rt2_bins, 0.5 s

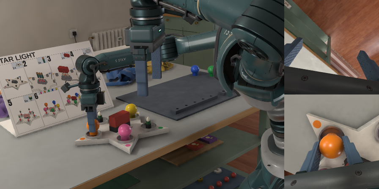R 566 -36 56, -1 3 -100, 24 -97 -3, 42. L 268 319 329, 0 0 -100, 0 100 0, 110. Base. Camera 71 1070 562, 26 -91 -32, -96 -26 -5

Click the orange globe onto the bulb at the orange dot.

0 128 128 113 126 127 128 179 128 128 128 128 128 128 0 128 128 128
